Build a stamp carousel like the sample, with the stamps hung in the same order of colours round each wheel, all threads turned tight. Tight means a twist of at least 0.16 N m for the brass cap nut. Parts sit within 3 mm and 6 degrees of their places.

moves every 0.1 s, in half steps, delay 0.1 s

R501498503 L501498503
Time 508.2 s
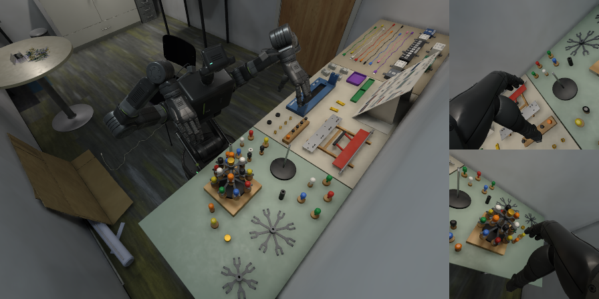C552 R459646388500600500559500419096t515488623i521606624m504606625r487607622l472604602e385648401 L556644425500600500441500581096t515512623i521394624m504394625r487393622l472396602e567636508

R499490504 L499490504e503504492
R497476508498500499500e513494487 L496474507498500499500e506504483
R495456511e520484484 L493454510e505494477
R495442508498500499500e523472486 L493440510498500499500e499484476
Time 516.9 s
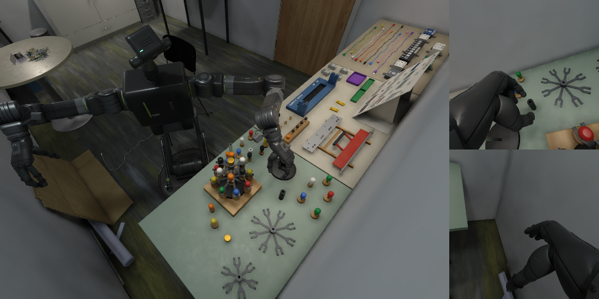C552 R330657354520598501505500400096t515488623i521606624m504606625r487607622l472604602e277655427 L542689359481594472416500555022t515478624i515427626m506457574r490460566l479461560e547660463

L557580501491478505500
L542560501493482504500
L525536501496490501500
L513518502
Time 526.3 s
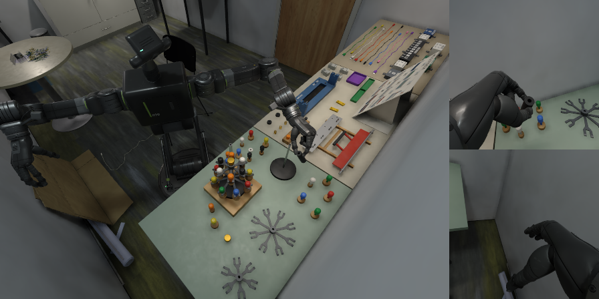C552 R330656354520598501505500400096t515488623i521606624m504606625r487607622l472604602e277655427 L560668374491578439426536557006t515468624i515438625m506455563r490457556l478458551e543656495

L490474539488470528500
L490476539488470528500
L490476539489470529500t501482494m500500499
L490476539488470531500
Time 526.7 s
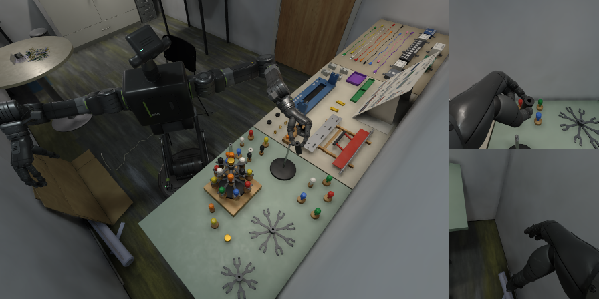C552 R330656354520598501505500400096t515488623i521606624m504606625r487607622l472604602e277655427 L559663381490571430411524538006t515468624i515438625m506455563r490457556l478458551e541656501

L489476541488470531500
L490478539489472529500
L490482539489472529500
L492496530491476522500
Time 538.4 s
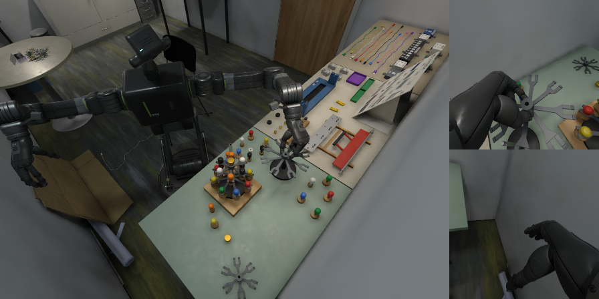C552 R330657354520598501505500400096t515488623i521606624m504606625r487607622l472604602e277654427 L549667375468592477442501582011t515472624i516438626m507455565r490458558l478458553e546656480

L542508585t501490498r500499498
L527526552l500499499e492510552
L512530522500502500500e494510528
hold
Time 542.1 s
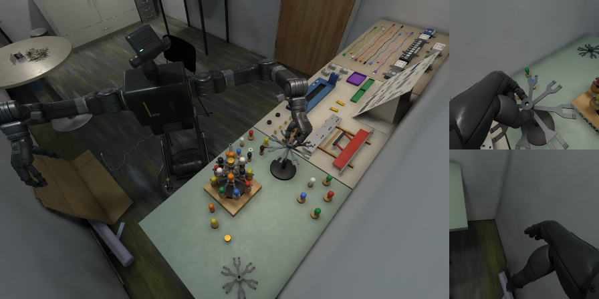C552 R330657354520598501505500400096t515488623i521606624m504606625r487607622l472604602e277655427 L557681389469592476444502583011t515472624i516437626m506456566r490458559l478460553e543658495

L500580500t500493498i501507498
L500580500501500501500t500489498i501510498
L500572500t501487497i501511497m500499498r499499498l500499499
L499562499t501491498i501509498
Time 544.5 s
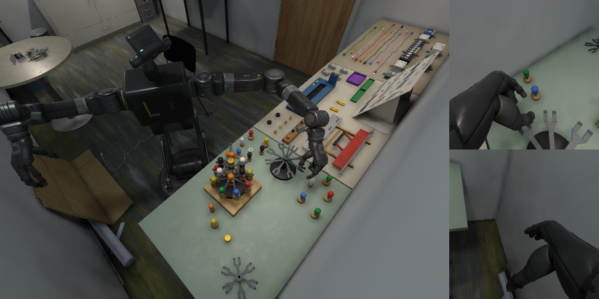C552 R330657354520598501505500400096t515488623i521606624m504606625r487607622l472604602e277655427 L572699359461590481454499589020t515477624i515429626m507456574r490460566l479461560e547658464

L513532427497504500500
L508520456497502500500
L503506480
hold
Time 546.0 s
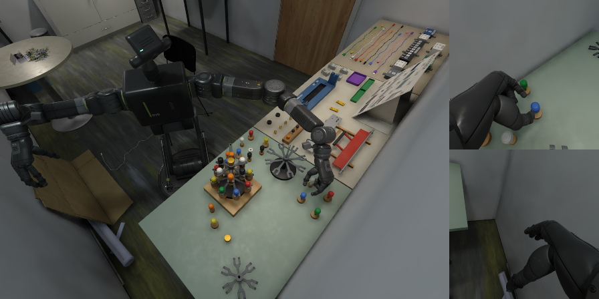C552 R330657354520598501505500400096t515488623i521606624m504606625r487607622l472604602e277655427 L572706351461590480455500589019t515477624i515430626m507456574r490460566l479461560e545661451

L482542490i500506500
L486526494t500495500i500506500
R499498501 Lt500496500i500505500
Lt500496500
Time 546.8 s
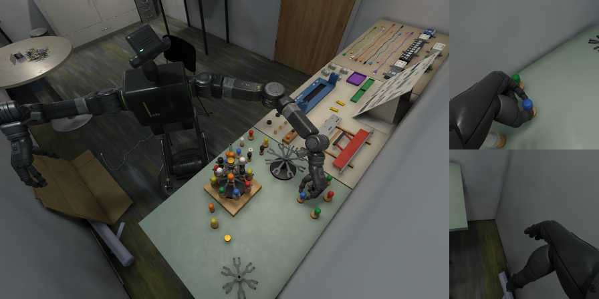C552 R330657354520598501505500400096t515488623i521606624m504606625r487607622l472604602e277655427 L570712349461590480455500589009t515471624i515438625m507456574r490460565l479461559e545663451

L519448532t501489497i502510497m500500497r500500497
L520436564t501487497i502511497m500500497r500500497l501499497
L517442588i502512497m500500497
L517454594m500500497r500500497l500500498
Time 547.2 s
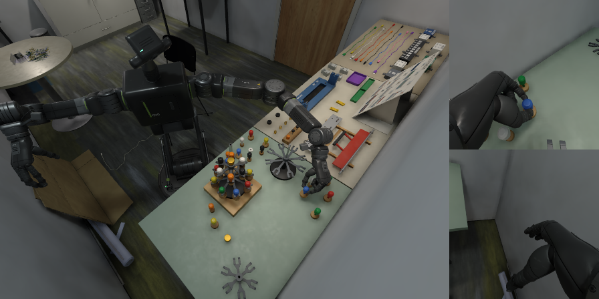C552 R330657354520598501505500400096t515488623i521606624m504606625r487607622l472604602e277655427 L573702359461590480455501589008t515470624i516438626m507456569r490460561l479460555e547660460

L516474581t501489497m500500497l500500498
L514488564t501491497i501511496m500500497r500499497l500500498
L510496543t501492498i501509497m500500497l500499498
L504500521t501493499i501507498m500500497
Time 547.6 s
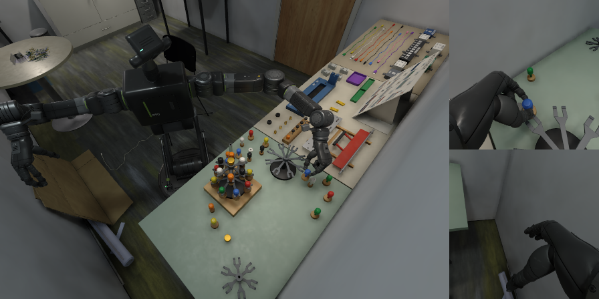C552 R330657354520598501505500400096t515488623i521606624m504606625r487607622l472604602e277655427 L576699373461590480455501589009t515471624i515439625m507456566r490459558l479460553e547659472

L500500506501502501500t501491498i501508498r500499499l500499499
Lt502488497i502510497l500499499
Lt501490497i501510497m500499499r500499499
L497496500t501492498i501509498r499499499l500499499
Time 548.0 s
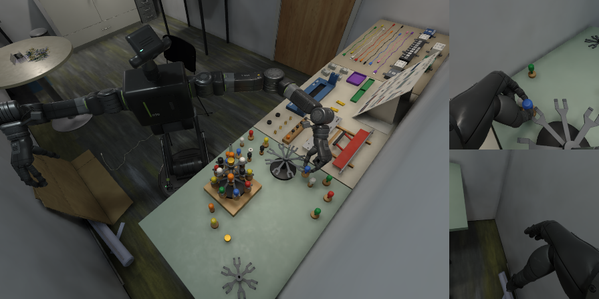C552 R330657354520598501505500400096t515488623i521606624m504606625r487607622l472604602e277655427 L577699373460590481456500590009t515471624i516438626m507456564r490458557l478459552e547659472

L491496505501500501500i501508498
L484498509
L478500515
L477502519t501493498
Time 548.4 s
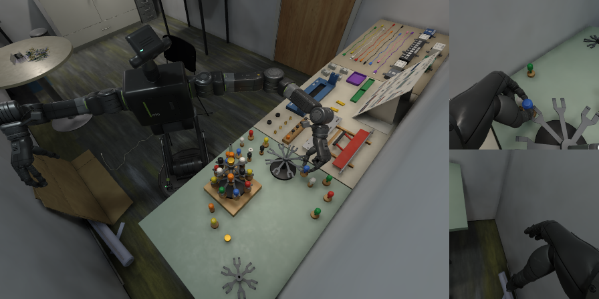C552 R330657354520598501505500400096t515488623i521606624m504606625r487607622l472604602e277655427 L575699374460590481456499590010t515471624i515438626m507455563r490458556l478458551e547659474

L480506516i501507498m499501501r500500501l501501501
L484510512t501494499
L491510505501500501500m500501502
Lt501492498i501508498m500500501
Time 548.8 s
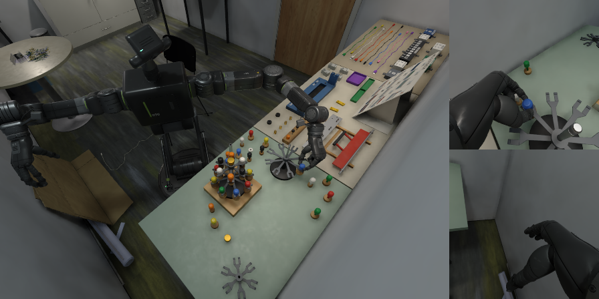C552 R330657354520598501505500400096t515488623i521606624m504606625r487607622l472604602e277655427 L571701377460590481456499590010t515471625i515438626m506456564r490458557l479459552e547659478

Lt501491498
Lt501492498
hold
Lt500496499i500504499
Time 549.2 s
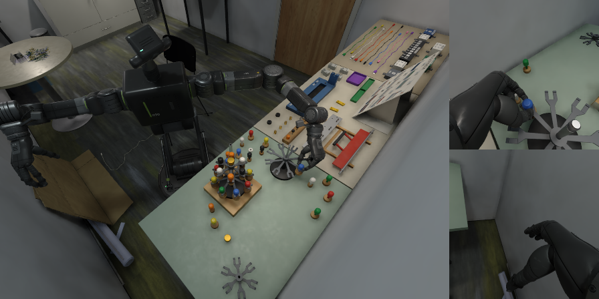C552 R330657354520598501505500400096t515488623i521606624m504606625r487607622l472604602e277655427 L571701377459590482456498590009t516471624i515438626m506456565r490458557l479459552e547659478

L500500500t500499500i500501500
Lt500501500i500499500
Lt500502500i500498500
Lt500502500i500498500
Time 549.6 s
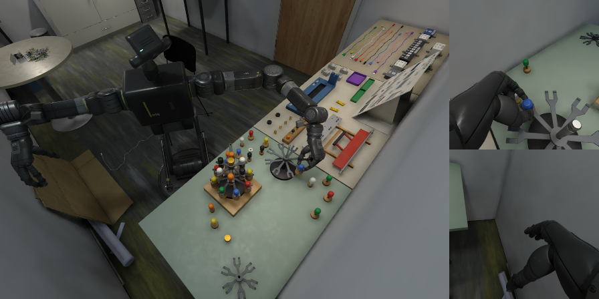C552 R330657354520598501505500400096t515488623i521606624m504606625r487607622l472604602e277655427 L571701377459589482456498590011t515472625i515436626m506456565r490458557l479459552e547659478

Lt500503500i499497500
Lt500506500i500493500m500501503r500501502l500501502
Lt500504500i500494499m500501505r500503504l500501504
Lt500502500m500500505r500501506l500501503
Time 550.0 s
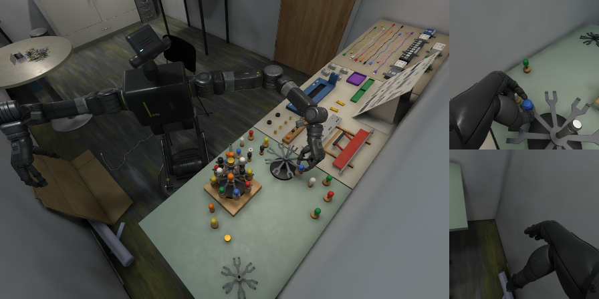C552 R330657354520598501505500400096t515488623i521606624m504606625r487607622l472604602e277655427 L571701377459590482456498590018t515476625i515431626m506456566r490459558l478460553e547659478

Lm500500502
L496496498m500500502r500499503l500500502
L488484490499498496500m500500502r500500502l500500503
L483468483502496490500r500500502l501500502
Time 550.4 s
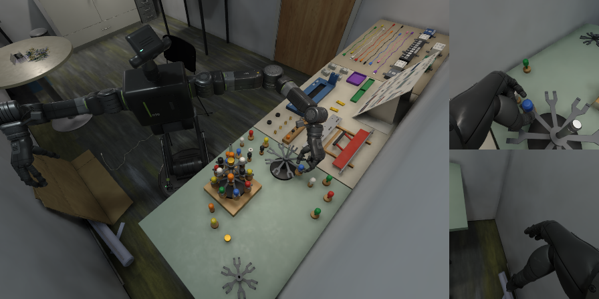C552 R330657354520598501505500400096t515488623i521606624m504606625r487607622l472604602e277655427 L571701377459590482456498590020t515477625i515429625m506457570r490459564l478460557e547659478

L518452478506494480500i500501500m500500502l501500502
L559446477513492473500m500500502r500500501
L594460477516490468500m500500502e503490431
L602488477519490465500m500500502l500501501e499488424
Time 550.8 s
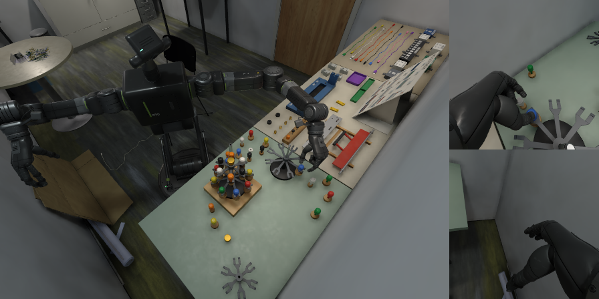C552 R330657354520598501505500400096t515488623i521606624m504606625r487607622l472604602e277655427 L577693373472595485452500588019t515477625i515429625m506457573r490459566l479460559e547658470

L598526479521490467500e495490428
L590550481519490468500
L570554486516492474500
L550542491512494481500
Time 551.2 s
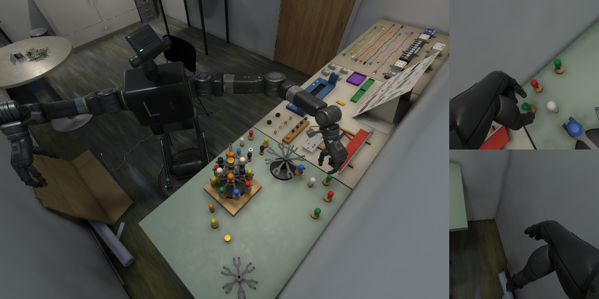C552 R330657354520598501505500400096t515488623i521606624m504606625r487607622l472604602e277655427 L596698370493600496446500584019t515477625i515429625m506457574r490460566l478461560e546657457

L526522495506496489500
L510508499
hold
hold
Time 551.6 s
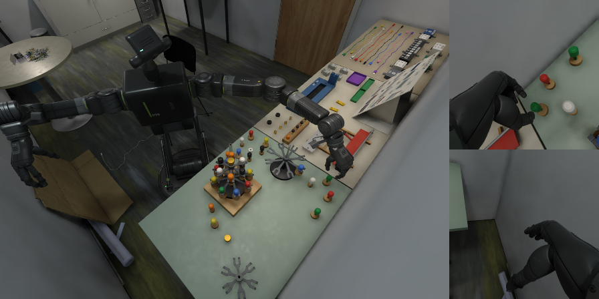C552 R330657354520598501505500400096t515488623i521606624m504606625r487607622l472604602e277655427 L601703369500600500444500583019t515477625i515429625m506457574r490460566l478461560e546658454

hold
L500518500
L500538500t500497500i500502500
L500550500t500494500i500504500
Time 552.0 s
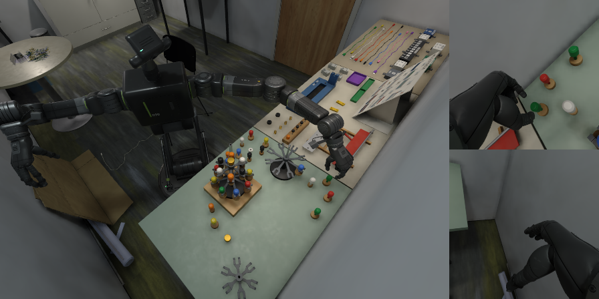C552 R330657354520598501505500400096t515488623i521606624m504606625r487607622l472604602e277655427 L601706369500600500444500583019t515477625i515429625m506457574r490460566l478461560e546659454

L500544500i500505500
L499528501t500495500i500505500
Lt500495500i500505500
Li500505500
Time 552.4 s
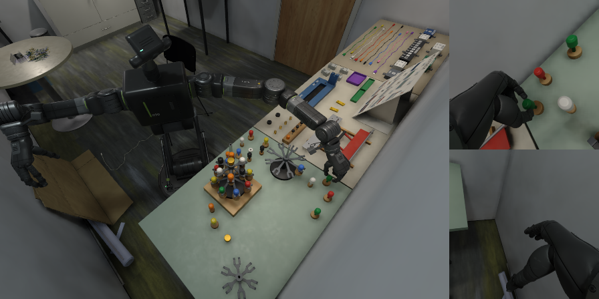C552 R330657354520598501505500400096t515488623i521606624m504606625r487607622l472604602e277655427 L601713369500600500444500583011t515471625i515434625m506457574r490460566l478461560e545661454

Lt500497499i500503499
Lt500493498i501507498m500500498r500500498l501499498
L496488498500498500500t501490497i502510497m500500497r500500497
L489470491500492500500t501489497l501499497
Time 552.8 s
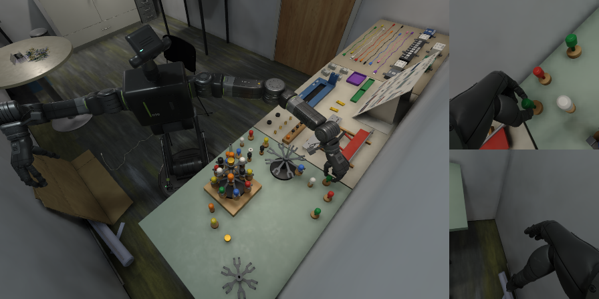C552 R330657354520598501505500400096t515488623i521606624m504606625r487607622l472604602e277655427 L601713369500600500444500583008t515470624i515436625m507457573r490460565l479461559e545661454

L469458477500482500500t501488497i501511497m500500497r500500497l501500497
L439462456500470500500t501489497i501511497m500500497r500500497
L417472444500462500500m500500497l500500498
L404478445500458500500m500500497r500500497l500500498
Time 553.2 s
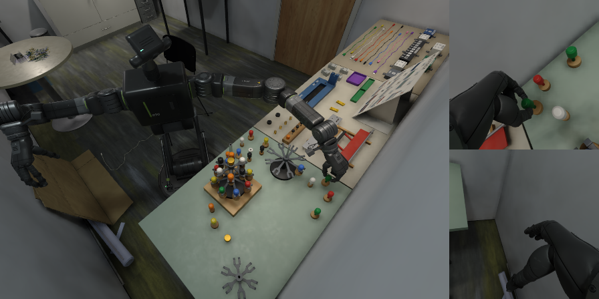C552 R330657354520598501505500400096t515488623i521606624m504606625r487607622l472604602e277655427 L594706363500600500433500574008t515469624i515436625m507456569r490460561l479460555e545658452

L400476468500458500500e496482482
L394474499500456500500m500500497r500499497l500499498
L398472523500462503500
L406478531500472503500m500500497r500499498l500499498
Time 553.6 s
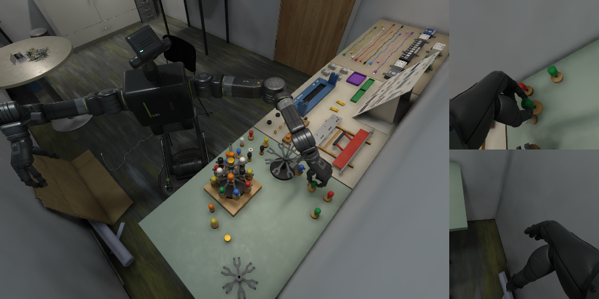C552 R330657354520598501505500400096t515488623i521606624m504606625r487607622l472604602e277655426 L575702358500600500415500553008t515469624i515436625m507456566r490459558l479460553e545656451

L420486529500484503500
L436494525
L456496517m500499498r500499499l500499499
hold
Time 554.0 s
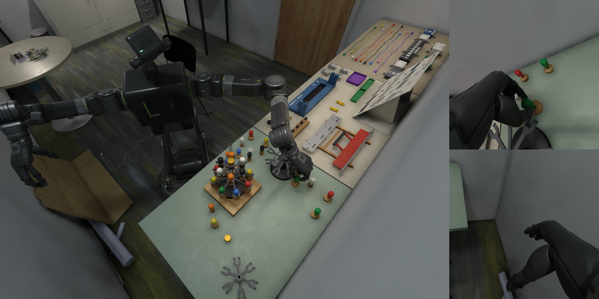C552 R330657354520598501505500400096t515488623i521606624m504606625r487607622l472604602e277655426 L559700364500600499410500544008t515469624i515436625m507456564r490459557l478459552e546656454

hold
hold
L498500510501500501500
L495500521
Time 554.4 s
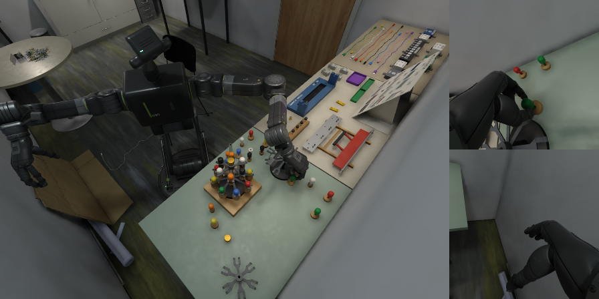C552 R330657354520598501505500400096t515488623i521606624m504606625r487607622l472604602e277655426 L559700364499600499410499544008t515469624i515436625m507455562r490458556l478458551e546656455

L495502530
L498502530
L499504525
L498506518
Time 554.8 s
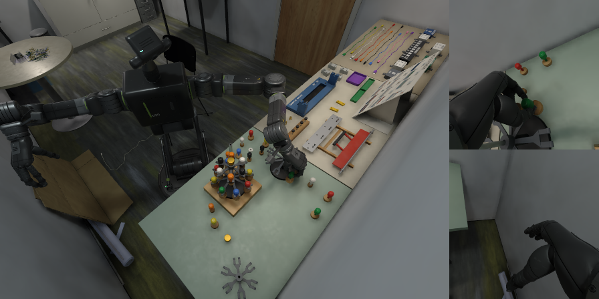C552 R330657354520598501505500400096t515488623i521606624m504606625r487607622l472604602e277655426 L558701369499600500410499544008t515469624i515436625m507455562r490458556l478458551e546656459

L497506511
hold
hold
hold
